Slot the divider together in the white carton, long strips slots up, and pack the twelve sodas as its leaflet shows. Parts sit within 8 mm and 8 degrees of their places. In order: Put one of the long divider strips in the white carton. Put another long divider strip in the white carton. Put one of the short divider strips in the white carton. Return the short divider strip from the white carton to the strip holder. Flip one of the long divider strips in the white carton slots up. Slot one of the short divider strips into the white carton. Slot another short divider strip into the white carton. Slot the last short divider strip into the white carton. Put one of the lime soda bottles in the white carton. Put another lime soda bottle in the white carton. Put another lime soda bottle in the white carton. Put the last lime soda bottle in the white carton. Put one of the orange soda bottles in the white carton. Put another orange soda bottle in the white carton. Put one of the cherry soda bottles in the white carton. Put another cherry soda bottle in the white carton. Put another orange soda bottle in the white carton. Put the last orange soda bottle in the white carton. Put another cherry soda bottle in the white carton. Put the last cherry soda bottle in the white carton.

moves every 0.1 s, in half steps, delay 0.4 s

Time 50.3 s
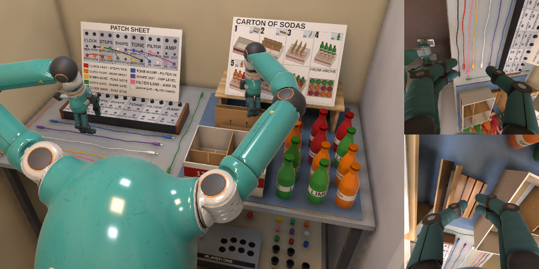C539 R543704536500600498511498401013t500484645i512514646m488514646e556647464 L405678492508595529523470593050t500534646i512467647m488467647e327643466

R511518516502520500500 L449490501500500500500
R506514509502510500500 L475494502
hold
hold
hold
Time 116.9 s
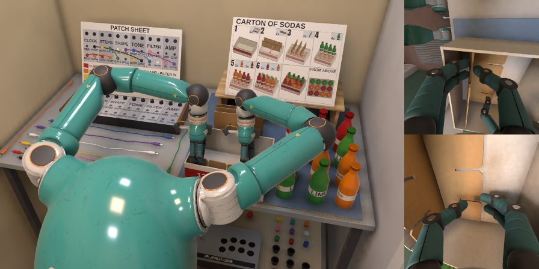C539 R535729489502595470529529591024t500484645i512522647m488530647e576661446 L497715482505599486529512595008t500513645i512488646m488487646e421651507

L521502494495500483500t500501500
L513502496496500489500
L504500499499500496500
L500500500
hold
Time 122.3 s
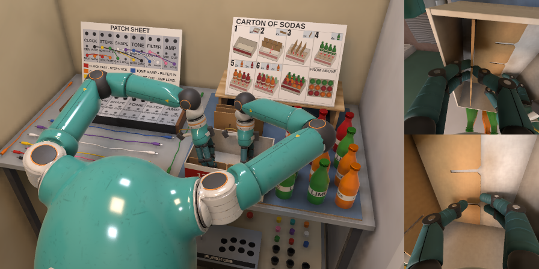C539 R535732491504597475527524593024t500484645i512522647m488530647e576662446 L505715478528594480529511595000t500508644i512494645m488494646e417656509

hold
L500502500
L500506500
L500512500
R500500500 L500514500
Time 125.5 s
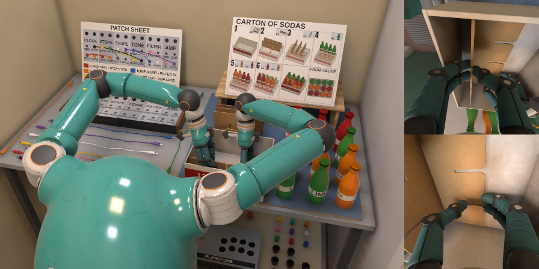C539 R535732489502596471527528592026t500484645i512524647m488530647e576662446 L505715478529594483530508595000t500507643i512493645m488494646e417656509

R499500496492498501500i500484495
R499500496494498501500
hold
hold
R499500496
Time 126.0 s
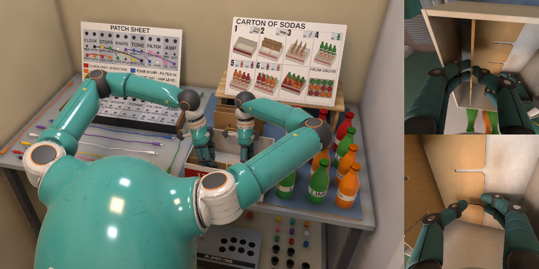C539 R535732490502594465527533591025t500484645i512524647m488530647e574663449 L505715478529594483530508595000t500507643i512493645m488494646e417656509

R499496496
R499492496
R499492494
R499490496
R499490496i500486495
R499490494i500488495
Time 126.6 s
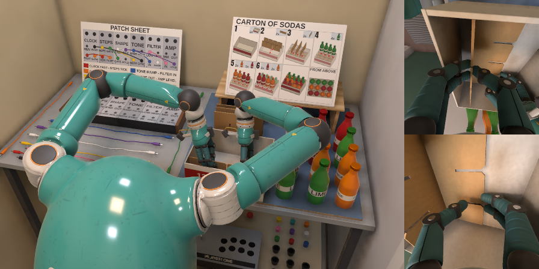C539 R535731490503593464526534590025t500484645i512523647m488530647e574663449 L505715478529594483530508595000t500507643i512493645m488494646e417656509

R499492494i500489496
R499492494i500490496
R499492494i500491497
R499494494i500492498
R499496496i500493500
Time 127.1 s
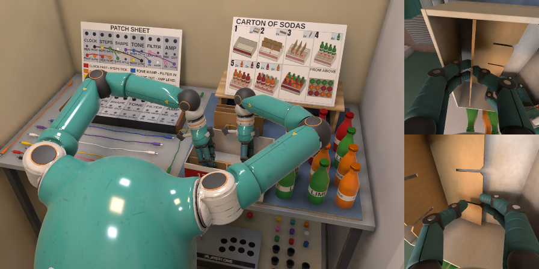C539 R535728489503593464526534590024t500484645i512522646m488530647e574661449 L505715478529594483530508595000t500507643i512493645m488494646e417656509

R501498496i500493500
Ri500493500
hold
hold
R501500496i500492497
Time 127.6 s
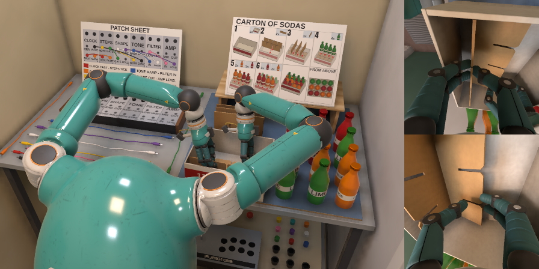C539 R535726489502593464526534590025t500484645i512523647m488530647e574661448 L505715478529594483530508595000t500507643i512493645m488494646e417656509

R501496496498500502500i500492496
R501492494496500501500i500493496
R499490494
R499490494i500493497
R499488494496500501500i500492498
R499488492i500492500
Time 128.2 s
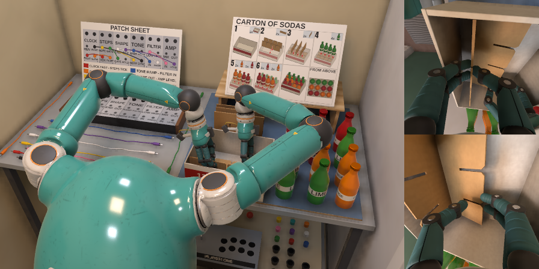C539 R535725489502593463526535590025t500484645i512523646m488530647e574660448 L505715478529594483530508595000t500507643i512493645m488494646e417656509

R499490492i500493501
R499490492496498501500i500493502
R499490492
R499494492
R499498492i500491497
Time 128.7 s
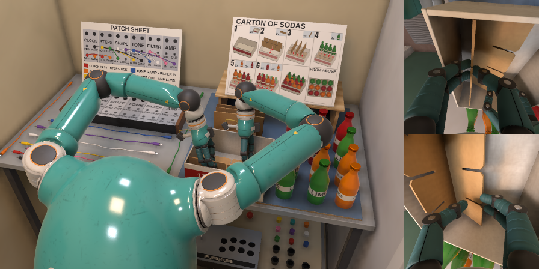C539 R534721488501592462526537589025t500484645i512523646m488530647e574659447 L505715478529594483530508595000t500507643i512493645m488494646e417656509

Ri500493497
Ri500496497
R501504496i500497497
Ri500497497
Ri500496497
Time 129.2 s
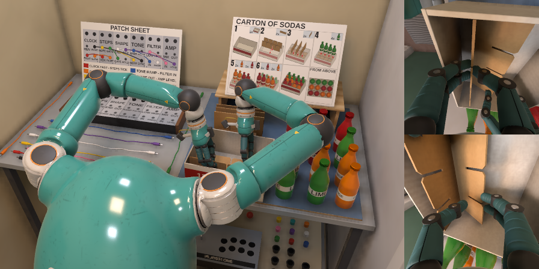C539 R534719486501592461526537589025t500484645i512523648m488530647e574658447 L505715478529594483530508595000t500507643i512493645m488494646e417656509

R500500498i500496498
R501498496496500501500i500495500
R499494494i500495502
R499492494494500501500i500492502
R499492492494500501500i500492502
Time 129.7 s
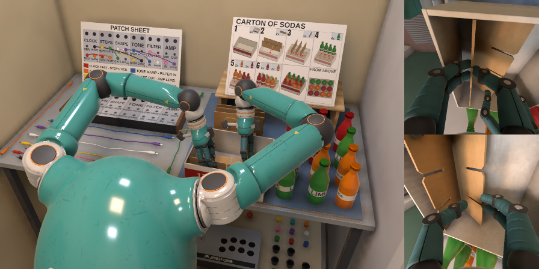C539 R534719486501592461526538589025t500484645i512523645m488530647e574658447 L505715478529594483530508595000t500507643i512493645m488494646e417656509

R500492490493498503500i500493501
R498492489491498503500
R498494487491500503500i500494498
R498496487491500503500i500497497
R498496487491498503500i500502497
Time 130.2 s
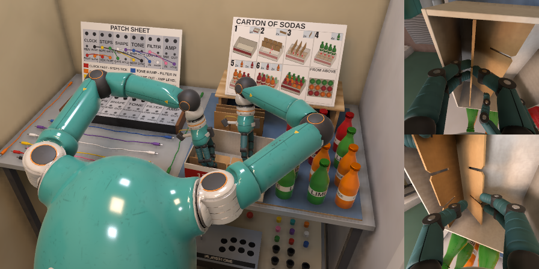C539 R534716485500591458526541588024t500484645i512522648m488530647e574657447 L505715478529594483530508595000t500507643i512493645m488494646e417656509

R498496489492498501500i500506498
R499494492492500501500i500509500
R499496494i500509502
R501498496498500502500i500506503
R500498498i500498503
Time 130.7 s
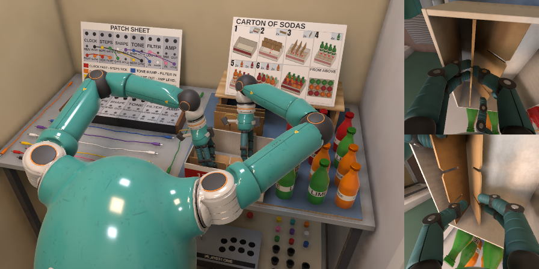C539 R533713482499588453524546585023t500484645i512520645m488530647e574657447 L505715478529594483530508595000t500507643i512493645m488494646e417656509

Ri500492502
hold
Ri500489500
Ri500490499
Ri500494499
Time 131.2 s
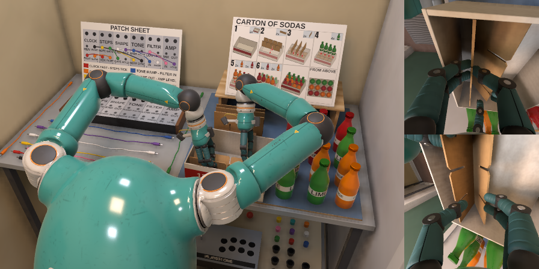C539 R532711481498587450524549584028t500484645i512528647m488530647e574657447 L505715478529594483530508595000t500507643i512493645m488494646e417656509

Ri500503499
Ri500509499
Rm500511500
Ri500511500
Ri500512501
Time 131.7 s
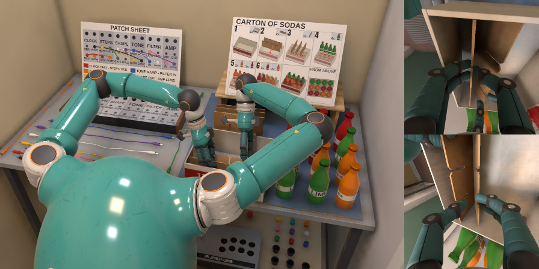C539 R532711481498587450524549584020t500484645i512513646m488530647e574657447 L505715478529594483530508595000t500507643i512493645m488494646e417656509

Ri500510502
Ri500504503
Ri500494502
R502502500i500491501
Ri500491500
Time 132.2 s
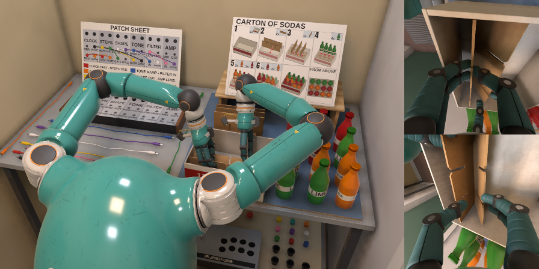C539 R532712481498586450524549584032t500484645i512528646m488540647e574657447 L505715478529594483530508595000t500507643i512493645m488494646e417656509

Ri500494500
hold
hold
hold
R502506498499502504500
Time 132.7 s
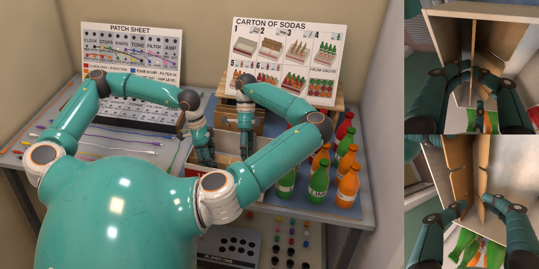C539 R532711481498587450524549584030t500484645i512523647m488540647e574657447 L505715478529594483530508595000t500507643i512493645m488494646e417656509

R503506496501504508500e508498489
R505506497502506513500
R505506497503508515500i500501501
R507506497503510517500
R507506495503510517500
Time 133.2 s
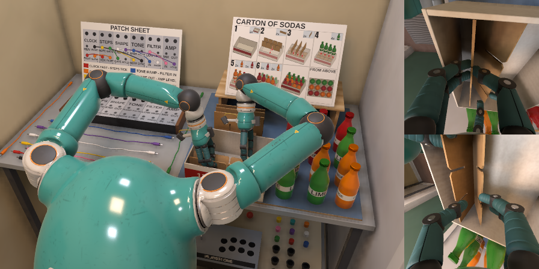C539 R533711481496587451524549584029t500484645i512520647m488540647e575657446 L505715478529594483530508595000t500507643i512493645m488494646e417656509

R507506497503508517500
R505508495503508517500
R505508495505510517500
R505508495505510517500
R505508497501508514500
